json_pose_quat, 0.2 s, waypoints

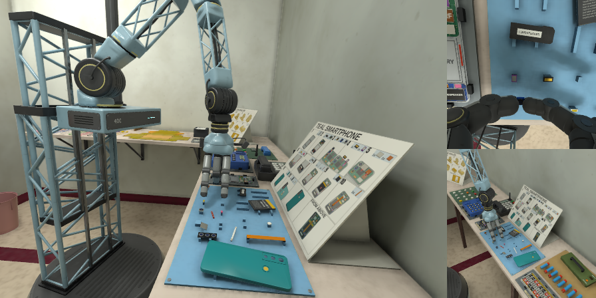R 551 -25 38, 1 -3 -100, 22 -97 3, 4, tips 0 -16 158, 30 116 164, 0 11 160, -30 116 164. Camera 740 -684 314, -25 94 -22, 96 27 6
{"arm": {"position": [0.551, -0.025, 0.038], "rotation": [0.015, 0.993, 0.113, 0.004], "gripper": 0.004, "thumb": [0.000, -0.016, 0.158], "index": [0.030, 0.116, 0.164], "middle": [0.000, 0.011, 0.160], "ring": [-0.030, 0.116, 0.164]}}

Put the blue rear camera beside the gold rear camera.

{"arm": {"position": [0.576, 0.034, 0.038], "rotation": [0.019, 0.993, 0.117, 0.003], "gripper": 0.001, "thumb": [0.000, -0.015, 0.157], "middle": [0.000, 0.010, 0.159], "ring": [-0.030, 0.115, 0.164]}}
